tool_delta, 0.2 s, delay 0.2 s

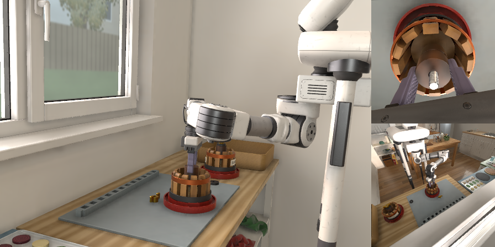R 39 344 1289, -2 100 -1, -21 -1 -98, 47. Base. Camera 494, 1 14 99, 100 -5 0

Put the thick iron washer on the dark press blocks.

R500500500500500500516 B500500500
